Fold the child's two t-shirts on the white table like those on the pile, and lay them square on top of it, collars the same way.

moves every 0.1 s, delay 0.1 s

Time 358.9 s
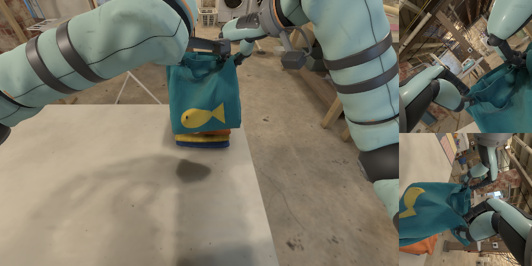C544 R521543346503587549409481538001t516531604i518547605m504543606e582561291 L492542348502588548517547413001t509471604i515459605m504456606e426540290 E500528

R499512513 L499510515500502499500
R499512512500501499500 L499512513
R499512510500501499500 L499512512500501500500
R500512509 L500512510499502500500
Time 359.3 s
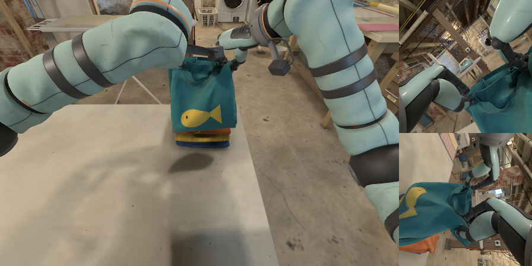C544 R520549352505588548410483540001t516531604i518547605m504543606e580564291 L492547355504588548515547413001t509471604i515459605m504456606e426544291 E500528

R500512508499501500500e493510499 L500511509
R500510506 L500510507500501500500
R500505503 L500506503
L500500500
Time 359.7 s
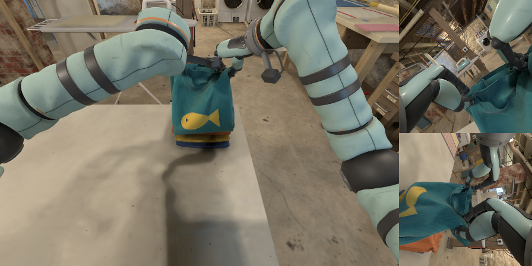C544 R520554355505588547410483541001t516531604i518547605m504543606e578567291 L492553358505588547513546412001t509471604i515459605m504456606e426547291 E500528

hold
hold
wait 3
L501498498
hold
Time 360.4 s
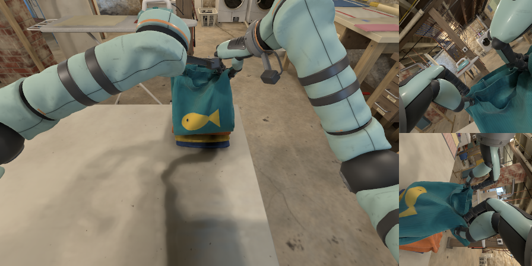C544 R520554356505588547410483541001t516531604i518547605m504543606e578568291 L492552358505588547513546412001t509471604i515459605m504456606e426547291 E500528

hold
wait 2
R500503501 L499503502
R500507504 L499508505
R499508507 L500508507
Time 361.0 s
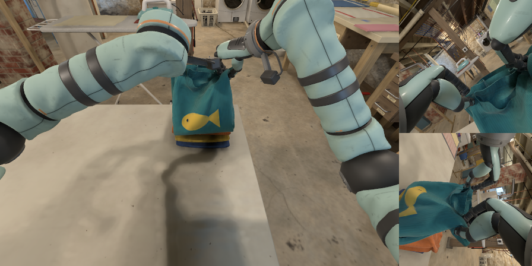C544 R520556356505588547411483541001t516531604i518547605m504543606e578569291 L492554359505588547513546412001t509471604i515459605m504456606e426548291 E500528

R499506509 L500507508
R500504511 L500506510499499500500
R500503512500500501500 L500504512
R500503514499500501500 L499503513
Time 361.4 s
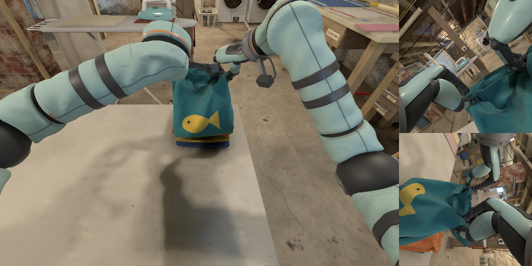C544 R520559361505588546410483541001t516531604i518547605m504543606e576569291 L492557364504589546514545412001t509471604i515459605m504456606e429549291 E500529

R500503515 L499504514500499500500
R500505515 L500506514
R500506515500500500500 L500506514
R500507514 L499508514499499500500
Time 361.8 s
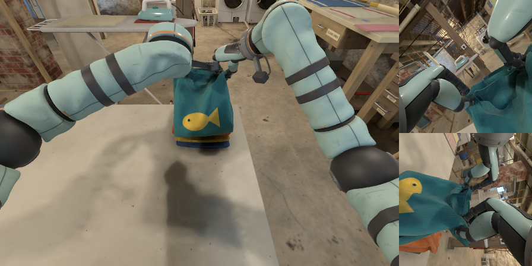C544 R520562369504589545411483541001t516531604i518547605m504543606e573567292 L492560371504589545515544412001t509471604i515459605m504456606e431550292 E500528

R500508514500500501500 L499509514
R500509514 L500510513
R500509513500500500500 L500510513
R500510512 L500511512500499500500
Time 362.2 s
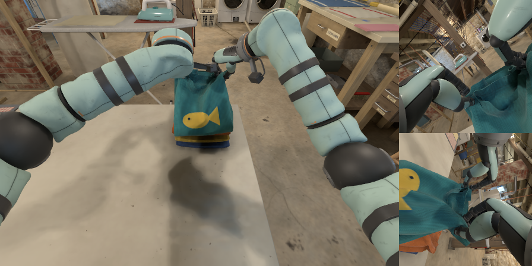C544 R520566376503590544411483541001t516531604i518547605m504543606e569565292 L492565378503590544515543411001t509471604i515459605m504456606e435552293 E500528

R499511512499500500500 L499511511
R500511511 L500512510499499500500
R500511510500500501500 L499513510
R500513509 L500514509
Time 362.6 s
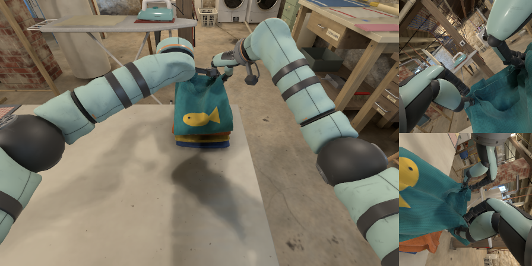C544 R520572381503590543411483542001t516531604i518547605m504543606e566564293 L492571383503590543517542411001t509471604i515459605m504456606e440553293 E500528

R500513509500500500500 L500513508
R500513508 L500513507500499500500e511501501
R499512506500500500500 L499513506499499500500
R500512504 L499512504
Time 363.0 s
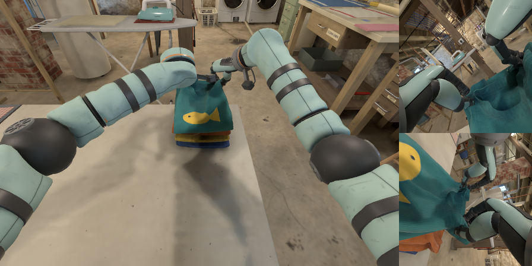C544 R520579386503590543411483541001t516531604i518547605m504543606e562562293 L492578387502590543518542411001t509471604i515459605m504456606e443554293 E500528

R500511503499500500500 L500512503
R500511502 L500512503499499500500
R500510501 L499512503
R500510500 L500511501500499499500
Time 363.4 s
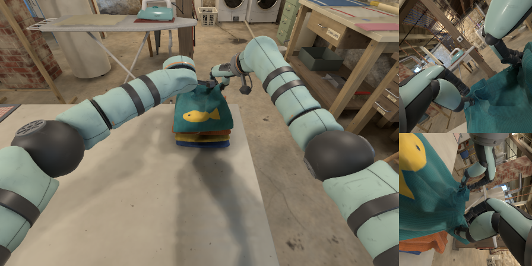C544 R520584389502591541411484542001t516531604i518547605m504543606e559560293 L492584390502591541518540410001t509471604i515459605m504456606e446557293 E500528

R500509499499500500500 L499509501500499499500
R500504498 L499505500
hold
L500498497
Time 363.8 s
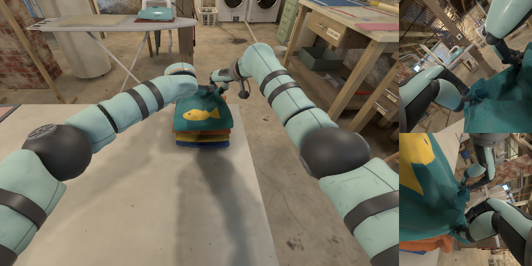C544 R520588390502591541411484542001t516531604i518547605m504543606e557559293 L491588391502591541519540410001t509471604i515459605m504456606e447558293 E500528

hold
R501499496
hold
hold
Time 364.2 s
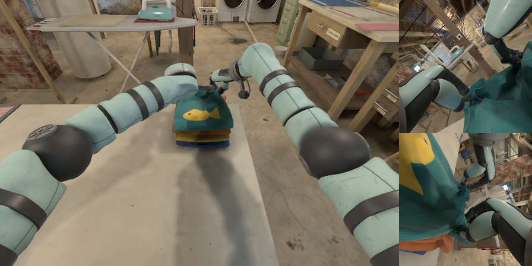C544 R520588390502591541411484542001t516531604i518547605m504543606e557559293 L492588391502591541519540410001t509471604i515459605m504456606e447558293 E500528

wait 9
R500500496 L500501498
R500502496 L500503498
R500504495501500500500 L499504497
R500505495 L499505497
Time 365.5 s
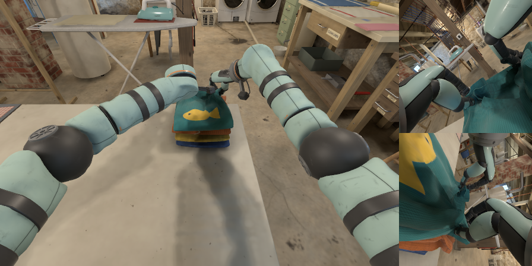C544 R520589390502591541411484542001t516531604i518547605m504543606e558560293 L492589391502591541519540410001t509471604i515459605m504456606e447559293 E500529

R501505495501500500500 L500505497501500500500
R500505495 L500505497
R500503496501500500500 L499504497
R500503496 L499503498501500500500
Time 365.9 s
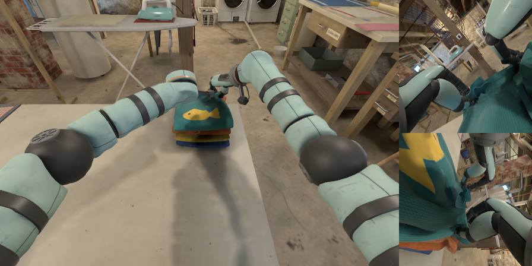C544 R520592389503591542411483542001t516531604i518547605m504543606e559564293 L492592390502591542519541411001t509471604i515459605m504456606e447561292 E500528

L499501498
hold
hold
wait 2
R501498496
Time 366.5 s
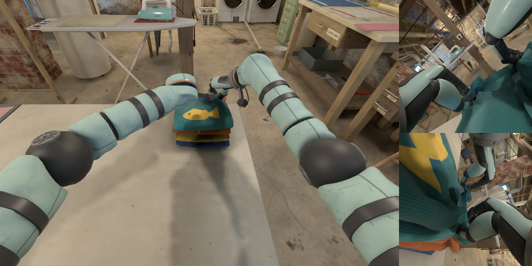C544 R520593389503591542411483542001t516531604i518547605m504543606e559564293 L492593390502591542519541411001t509471604i515459605m504456606e447561293 E500528

R501498495
hold
hold
hold
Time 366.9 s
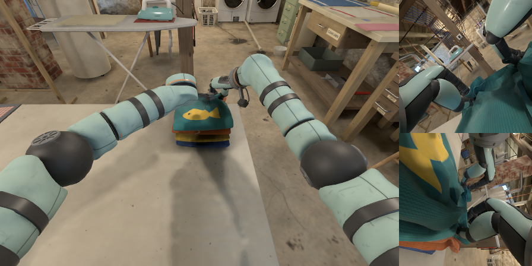C544 R520593389503591542411483542001t516531604i518547605m504543606e560565292 L492593390502591542519541411001t509471604i515459605m504456606e447561293 E500528

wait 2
R501499496t499516493i499492496m500494496 Lt505482494i502510496m500507497
R502499496t498504498i500501500m499504499 L499498500t504494498i502499499m499496499
R502499496t497488500i500513501m499516500 Lt503509500i502482501m499484499
R502498496t497481501i501517501m500519500 L500498500t503516501i501479501m499480500
R503498496t498481500i500517500m500515499 L500497500t502518501i501478500m500483500
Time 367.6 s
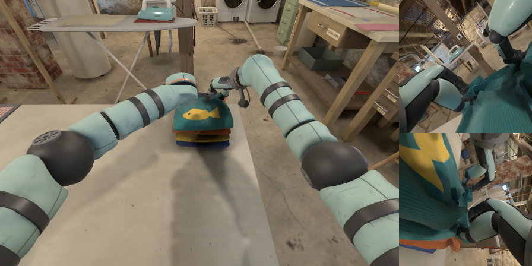C544 R520593388503591542411483542014t514527604i517555605m503552606e561567292 L491593391502591542519541411013t512474604i517449606m503446605e448561293 E500528

Rt499489500i500508500m500510499 L499497500t501516500i501489499m500491500
R502498496t500496500m500505500 L499497500t500512499m500497499
R502498496i500499500 Lt500509499
R503498496 L500498499
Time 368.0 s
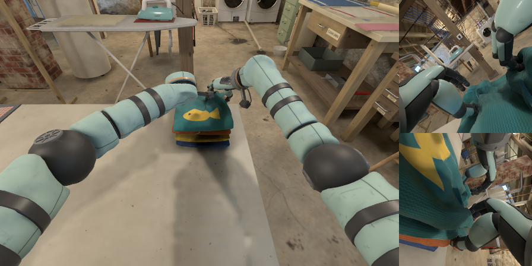C544 R521593388503591542411483542041t512513604i518566605m503565605e562568292 L491593392502591542519541411043t513489604i518434605m503434605e448560293 E500528

R503498496 L499498500t500504500
R502498496 L499497500t500502500
R502498496
R502498497 L499498499t499499500
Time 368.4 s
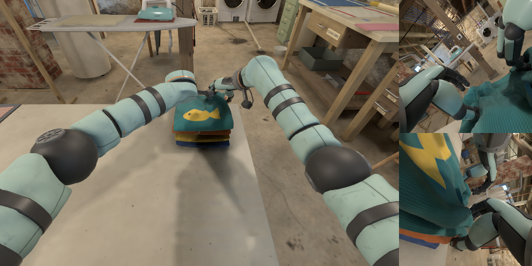C544 R522593387503591542411483542040t512513605i518566605m504565605e563569292 L491592393502591542519541411045t513492604i518434605m503434605e449560293 E500528

R502498497 L499498500t499499501
Lt499498501
Lt500497501
hold
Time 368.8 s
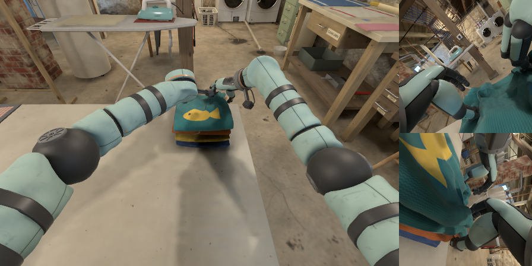C544 R523593387503591542411483542040t512513605i518566605m504565605e564569292 L491592393502591542519541411044t512491604i518434605m503434605e450560293 E500528

Lt500497500
Lt500497500
hold
L499498497t500498500
hold
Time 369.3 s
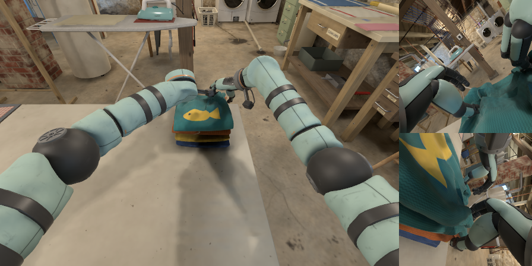C544 R523593387503591542411483542040t512513605i518566605m504565605e564569292 L491592393502591542519541411040t513487605i518434605m503434605e450560293 E500528

L499499497
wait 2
L499498498
hold
Lt499500500
R502497497 L499497498t499501500
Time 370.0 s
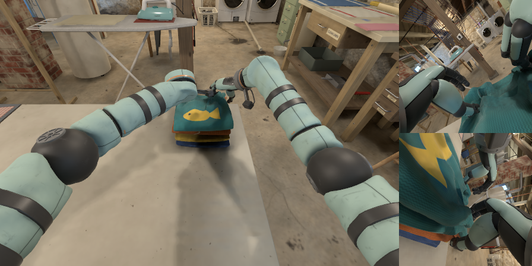C544 R523593387503591542411483542040t512513605i518566605m504565605e564569292 L491592393502591542519541411040t513486605i518434605m503434605e449560293 E500528

R508494497 L499491499
R513490498 L499485499
R515489498 L500481498
R514487497 L500479497
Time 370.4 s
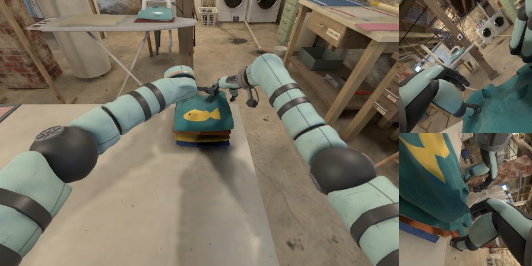C544 R527591387503591542411483542040t512513605i518566605m504565605e567568292 L491588393502591542519541411040t512487605i518434605m503434605e449557293 E500528

R511483495 L498479496
R508478494 L497481495t501500500
R506475493 L496482493e495491501
R506475492500501500500 L495483491
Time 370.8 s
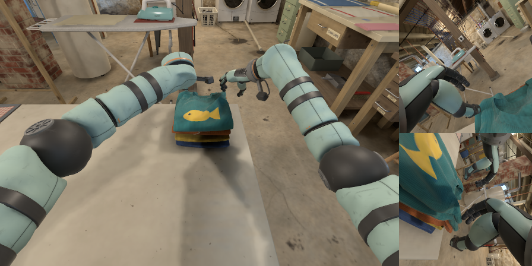C544 R532584386502591542411483542040t512513605i518566605m504565605e570567292 L490580392502591542519541411040t513487605i518434605m503434605e447554293 E500529

R507478491499502501500 L493485490499502501500
R508483489497504502500 L492488488498504501500
R510485487496506502500 L489488485498505502500
R511486485495506502500 L487488481497505502500
